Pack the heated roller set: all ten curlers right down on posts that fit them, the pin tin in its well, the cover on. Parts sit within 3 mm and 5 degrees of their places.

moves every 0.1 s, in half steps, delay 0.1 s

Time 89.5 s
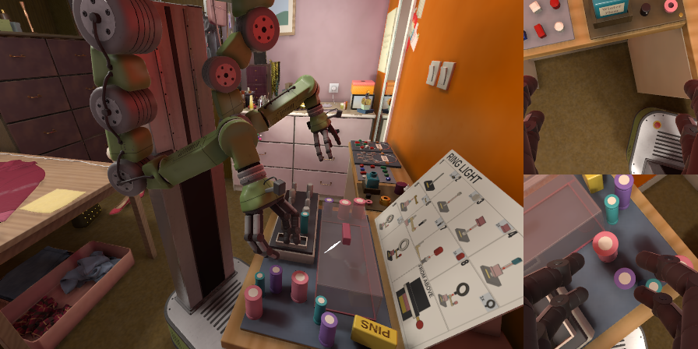C526 R505592344533584458420501440045t518469647i518531647m482530646r482469647e415566392 L565585473539591484454504411126t518574647i518426647m482426647r482574647e475554452

R450516426496528501500
R460514442496522501500
R474510461498514500500
R487504481498508500500
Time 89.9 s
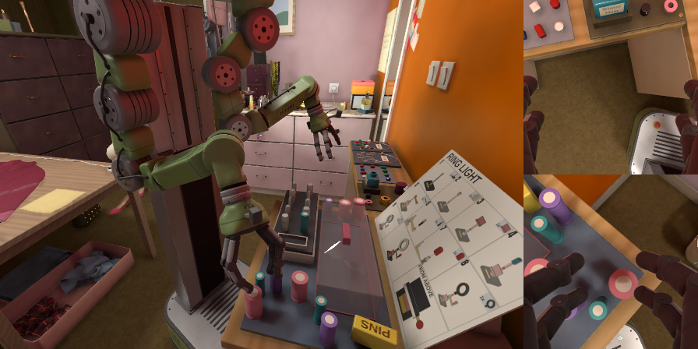C526 R495596330525584452411500455045t518469647i518531647m482530646r482469647e415566396 L565585473539591484454504411126t518574647i518426647m482426647r482574647e475554452

hold
R500500500
R500500500
R500502500
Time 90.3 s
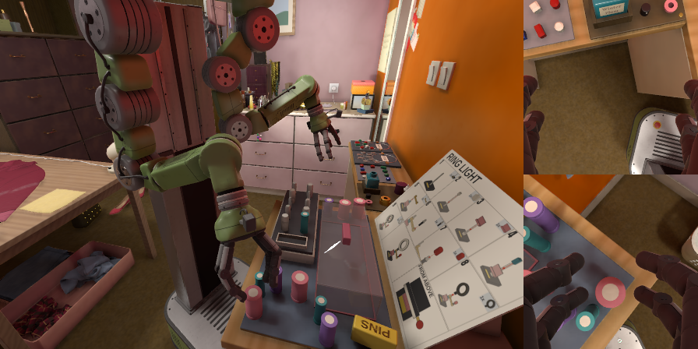C526 R494596328523584451410500457045t518469647i518531647m482530646r482469647e416566396 L565585473539591484454504411126t518574647i518426647m482426647r482574647e475554452

R500516500
R500532500500498498500
R500536500
R500532502
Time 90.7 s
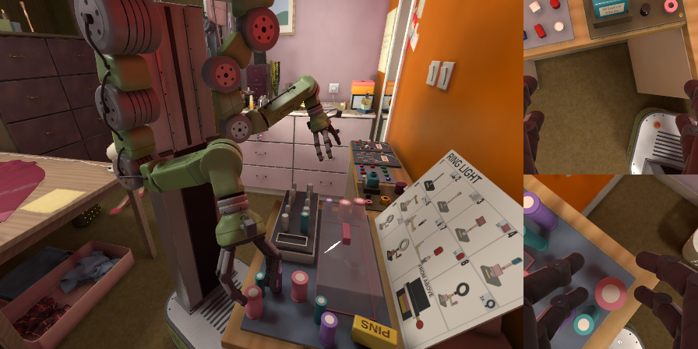C526 R494601328524584451410500456045t518469647i518531647m482530646r482469647e414565397 L565585473539591484454504411126t518574647i518426647m482426647r482574647e475554452

R499518502
R498506500
hold
Rt500503500i500497500m500498500r500503500
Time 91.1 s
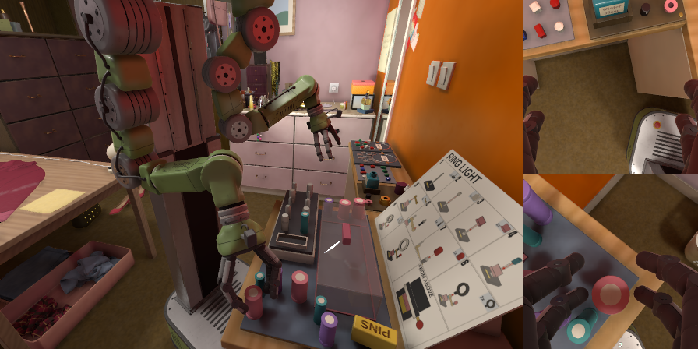C526 R494604328524584451410500456045t518469647i518531647m482530646r482469647e414565397 L565585473539591484454504411126t518574647i518426647m482426647r482574647e475554452

Rt500505500i500495500m500495500r500505500
Rt500505500i500495500r500505500
Rt500505500i500495500m500495500r500505500
Rt500503499i500495499m500496499r500505499
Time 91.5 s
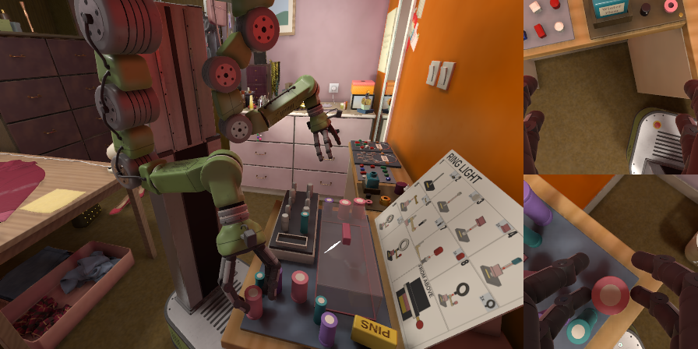C526 R494604328524584451410500456035t518475647i518525647m482526646r482474647e414565397 L565585473539591484454504411126t518574647i518426647m482426647r482574647e475554452

Rt500512496i500482494m500483495r500518494
R500496500t500520492i500472488m500472488r500529488
R500480500m500472489
R500458502t500490504i500513505m500500501r500499501
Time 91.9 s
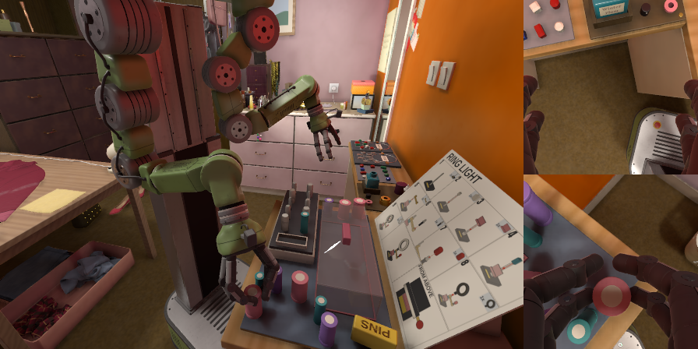C526 R494602328525584451410500456000t518491641i518503638m482523645r482478646e414565397 L565585473539591484454504411126t518574647i518426647m482426647r482574647e475554452

R499430504500496502500
R503408512500490502500m500499501r500499501
R513410534500482500500t500496501
R521428559500476500500m500497500
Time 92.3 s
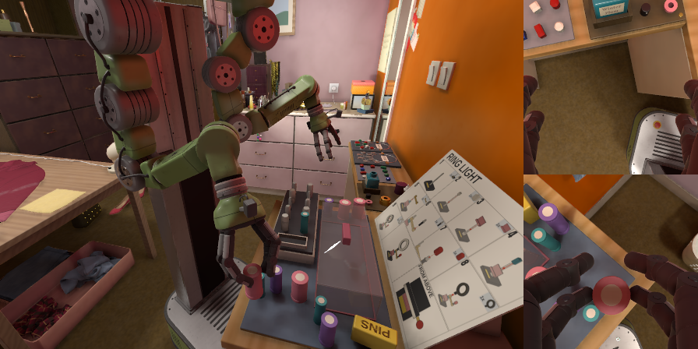C526 R496585332528584453414500449029t518477647i518522646m482525647r482475647e417566395 L565585473539591484454504411126t518574647i518426647m482426647r482574647e475554452

R528454579500472500500r500502500
R534478593500472500500m500497500
R537494598500472500500
R538498600502470500500m500497499r500503499
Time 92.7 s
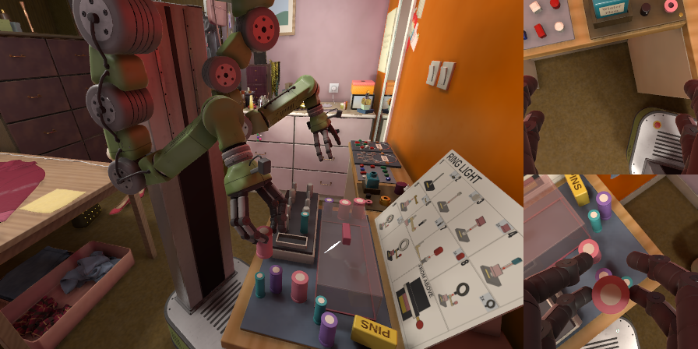C526 R503579351537583459426499433029t518477646i518522646m482524648r482475647e415565390 L565585473539591484454504411126t518574647i518426647m482426647r482574647e475554452

R538500600502470501500m500496499r500504499
R538500602502470501500
R538500600502470500500r500504499
R535498596502472500500m500496498r500505499
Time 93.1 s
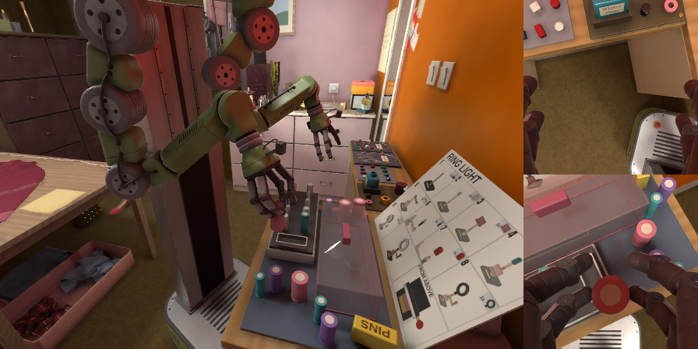C526 R510579370544584467440499420029t518477646i518522646m482524647r482475647e416566386 L565585473539591484454504411126t518574647i518426647m482426647r482574647e475554452

R528498578502478500500
R520500555502484500500
R509500529502490500500
Rm500496499r500505499e493478496
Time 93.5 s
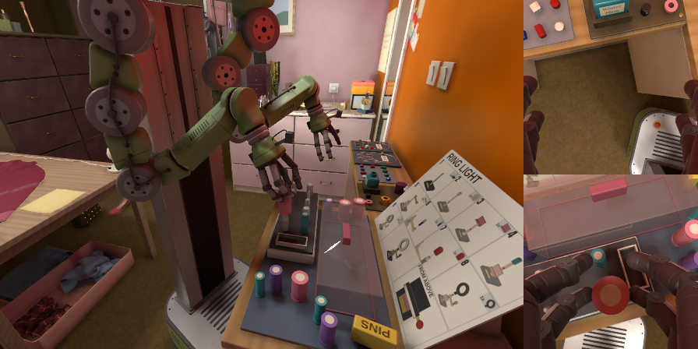C526 R516578385548583474453500412029t518477646i518522646m482524646r482476647e422566384 L565585473539591484454504411126t518574647i518426647m482426647r482574647e475554452

Rr500506498
Rm500495499e491478498
hold
hold
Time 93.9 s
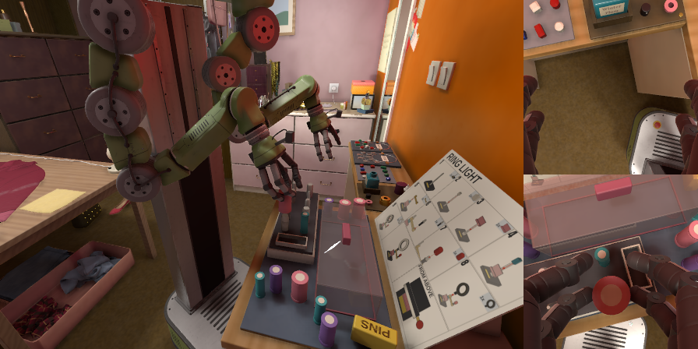C526 R516578385549584474453500412029t518477646i518522646m482524647r482476647e422566384 L565585473539591484454504411126t518574647i518426647m482426647r482574647e475554452

R500510500
R502520500
R500526500
R498530500m500494498
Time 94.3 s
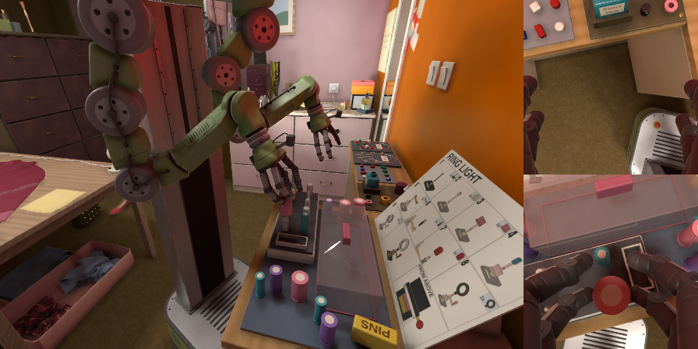C526 R516582385548584474453500412029t518477646i518522646m482524647r482476647e421566383 L565585473539591484454504411126t518574647i518426647m482426647r482574647e475554452

R498544500500500500500r500506498
R500556500
R500550500m500493499r500506499
R498534500t500497500i500504500m500497499r500503499
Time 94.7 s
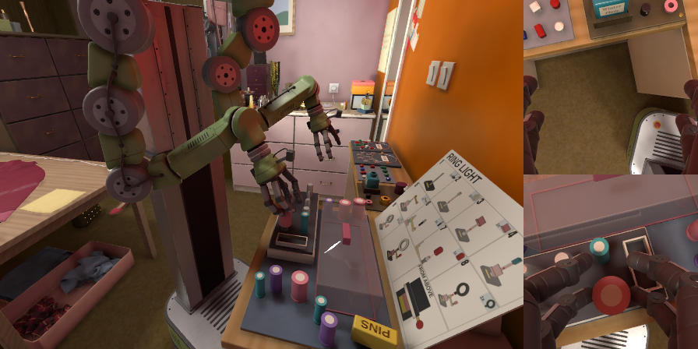C526 R516592385548584474453500412029t518477646i518522646m482524646r482477646e417566382 L565585473539591484454504411126t518574647i518426647m482426647r482574647e475554452

R498516500t500491500i500510500m500503499r500496499
Rt500491500m500506499r500494499
Rm500507499r500493499
Rm500506500r500494500
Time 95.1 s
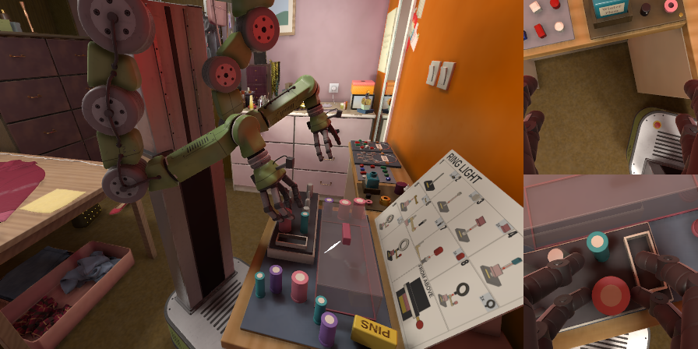C526 R516595385548584474453500412047t518468646i518531646m482529646r482471646e415566382 L565585473539591484454504411126t518574647i518426647m482426647r482574647e475554452

Rm500504501r500496501
hold
hold
R500480500
R499460494t500502500i500498500m500498500r500502500
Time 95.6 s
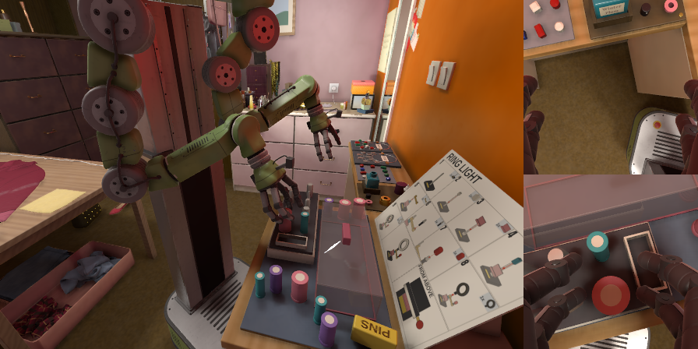C526 R516594385548584474453500412049t518468646i518532646m482533646r482467646e416566382 L565585473539591484454504411126t518574647i518426647m482426647r482574647e475554452

R500456467499496494500t500505499i500492499m500492499r500508499
R503468437496492491500t500502500i500498500m500498500r500502500
R504492417495488487500t500506499i500492498m500491498r500509498
R503514406494486485500t500499501i500503501m500502501r500498501
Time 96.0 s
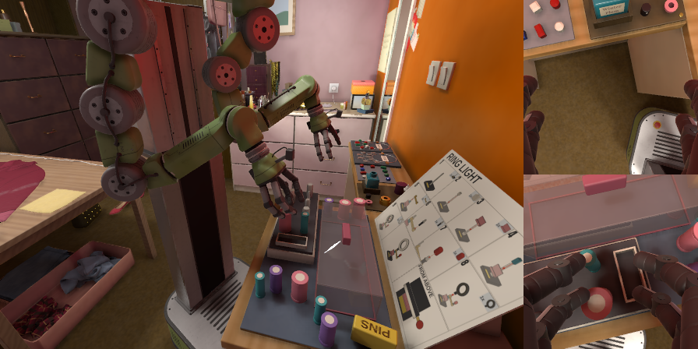C526 R517587376553581475457501410041t518471646i518528646m482528646r482472646e411565386 L565585473539591484454504411126t518574647i518426647m482426647r482574647e475554452

R503524400494488483500i500503501
R503528400491488482500m500505501r500495501
R503528400491488482500
R504528404492490484500
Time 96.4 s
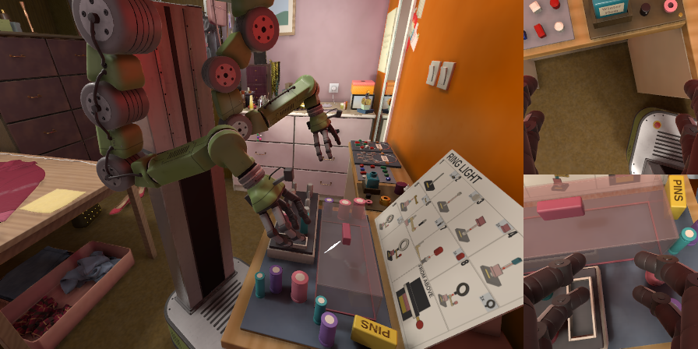C526 R518591357564574478466502406043t518470647i518530647m482530647r482470647e408564394 L565585473539591484454504411126t518574647i518426647m482426647r482574647e475554452

R503520423493492487500
R501514446494494491500
R499508471497498495500
hold
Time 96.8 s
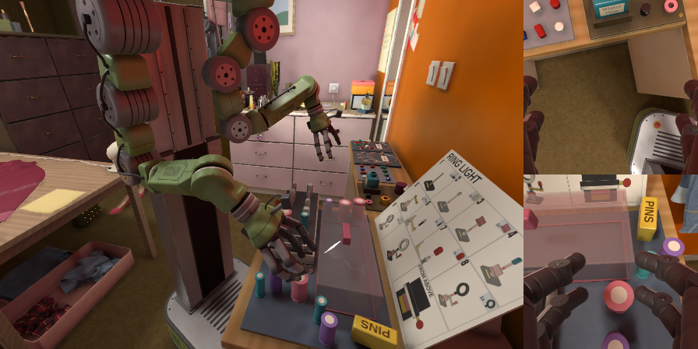C526 R519596340572566479472500404044t518470647i518530647m482531647r482469647e415565401 L565585473539591484454504411126t518574647i518426647m482426647r482574647e475554452

hold
hold
hold
R502516500
